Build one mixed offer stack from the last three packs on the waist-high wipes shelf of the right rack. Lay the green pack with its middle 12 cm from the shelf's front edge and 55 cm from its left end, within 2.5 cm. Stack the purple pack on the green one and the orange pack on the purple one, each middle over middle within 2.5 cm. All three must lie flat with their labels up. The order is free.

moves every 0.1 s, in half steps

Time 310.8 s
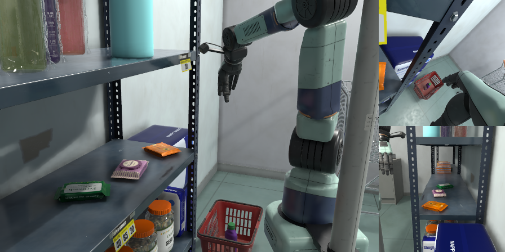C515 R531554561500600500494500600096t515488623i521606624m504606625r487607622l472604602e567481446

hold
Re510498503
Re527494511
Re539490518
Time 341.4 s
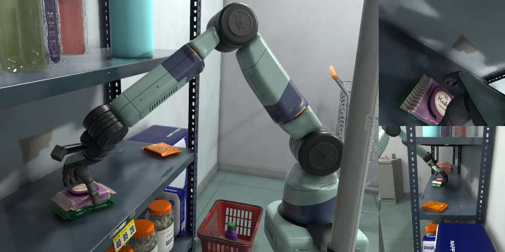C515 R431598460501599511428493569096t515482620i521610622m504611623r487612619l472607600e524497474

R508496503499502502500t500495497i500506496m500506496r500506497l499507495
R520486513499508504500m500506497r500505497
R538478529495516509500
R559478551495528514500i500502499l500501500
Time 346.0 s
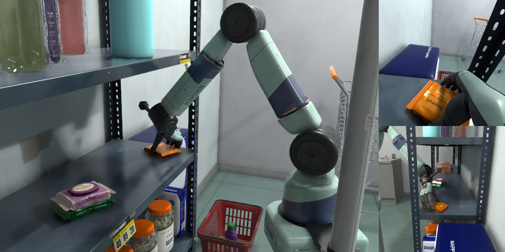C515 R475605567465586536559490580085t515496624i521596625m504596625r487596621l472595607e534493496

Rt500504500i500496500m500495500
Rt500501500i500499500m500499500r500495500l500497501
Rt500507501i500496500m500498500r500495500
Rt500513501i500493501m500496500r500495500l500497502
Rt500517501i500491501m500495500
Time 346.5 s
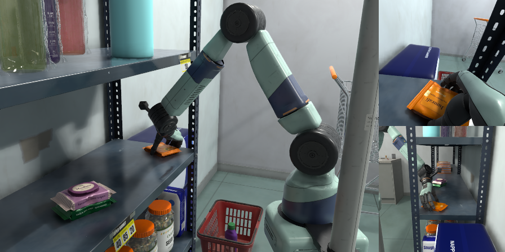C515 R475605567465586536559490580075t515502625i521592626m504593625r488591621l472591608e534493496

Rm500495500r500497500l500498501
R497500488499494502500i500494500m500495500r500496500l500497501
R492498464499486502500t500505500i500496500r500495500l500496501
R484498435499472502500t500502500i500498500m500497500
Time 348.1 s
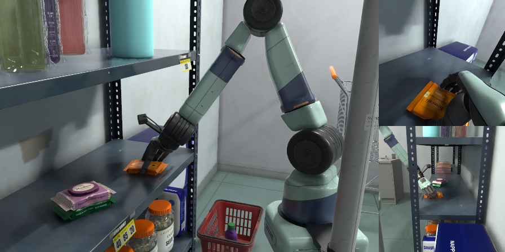C515 R464605524450586509502490600072t515502624i521588626m504588625r488584621l473584609e547488499

hold
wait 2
R500500500t500501500i500502500m500502500r500501501l500503499
Rt500492499i500511498m500511499r500513500l500512496
Rt500483496i500520496m500521497r500520498l501516494
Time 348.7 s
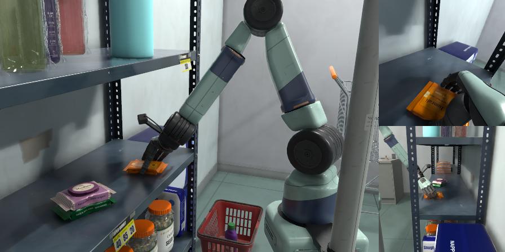C515 R464605524450586509501490600083t515497624i521595625m504595625r488592622l473591607e547488499

Rt500483496i500520496m500520497r500522497l500520491
Rt500487496r500517497
Rt500495498i500505498l499509495
R500500500500502497500
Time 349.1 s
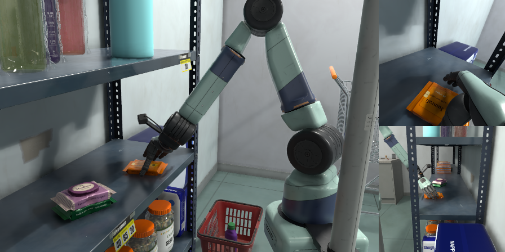C515 R464605524450586509501490600096t515482619i521611621m504612622r488612619l472609599e547488499

R500502500498504493500
R498502499497510485500
R498504499493514477500
R497504498492518471500
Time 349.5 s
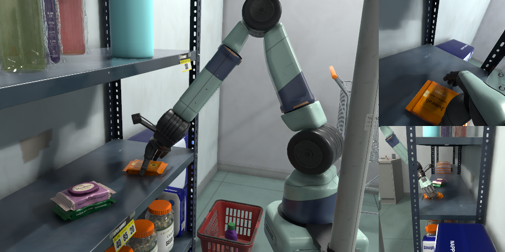C515 R464605524459591510507492599096t515482619i521612621m504612622r488613619l472610599e546488499

R498504499489520469500
R497504498490520470500
R498504499490516474500
R498502499493510482500
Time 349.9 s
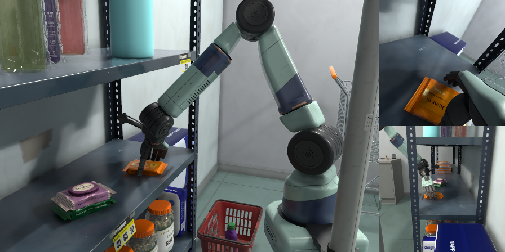C515 R464606523476597508516496599096t515482619i521612621m504612622r488613619l472610599e542491501

R500502500
hold
hold
Rt500504503i500495503m500493503r500492503l500494504
Rt500510505i500490505m500488503r500487503l500490506
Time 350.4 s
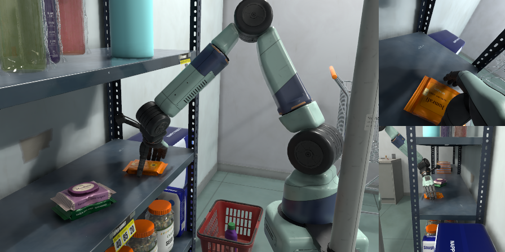C515 R464606523478597507518497598096t515482619i521612621m504612622r488613619l472609599e541491502

Ri500489504m500488502l500491506
Rt500511503i500489503m500489501r500488501l500493504
Rt500509501m500489500r500495500
Ri500495500m500494500r500495500l500495503
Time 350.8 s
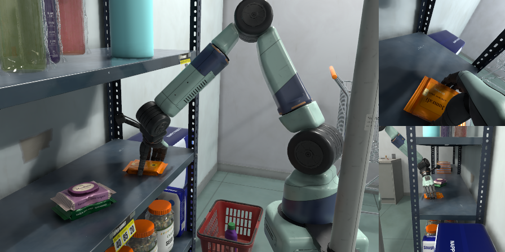C515 R464606523478597508517496598087t515495625i521598626m504597625r488596622l472598606e541491502

Rt500504500m500495500r500496500l500498501
Rt500505500i500497499m500497500l500497502
Rt500503500i500499500m500499500r500496500l500497501
Rt500507501i500497501m500498501r500495500l500496502
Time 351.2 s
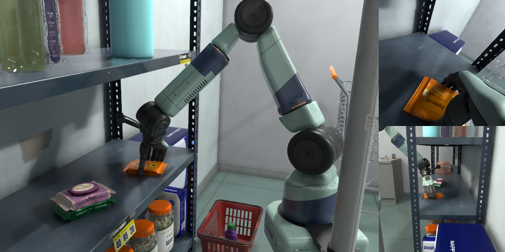C515 R464606523478597507517496598080t516499624i521594625m504594625r488593622l472594607e541491502

Rt500513501i500494501m500495500l500496502
Rt500517501i500492501m500494500r500496500
hold
Rt499514500i500494500m500496500r500497500l500498500
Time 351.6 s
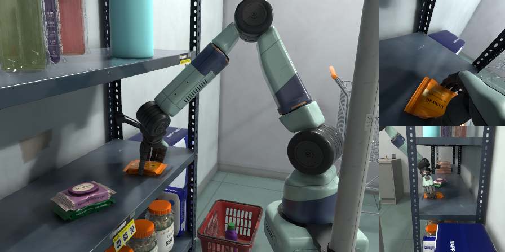C515 R464606523478597507517497598069t516506625i521590626m504590625r488589622l472590609e541491502

R499500502t499511500r500496500l500498500
R499494502t499507500i500497500l500498500
R500484500t499504499r500496500l500497500
R500468500t499502499r500496500
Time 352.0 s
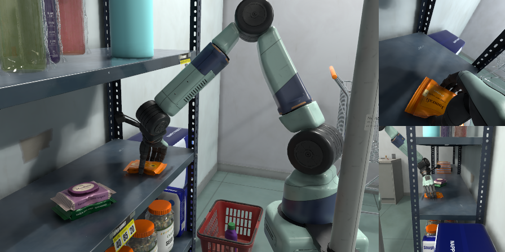C515 R464605523478597507517497598065t516508625i520588626m504588625r488587622l472588609e542491501

R500458500t499501499i501499499
R500466500m500498500r500496500l500498500
hold
R502494501m500498500r500496500l500498500
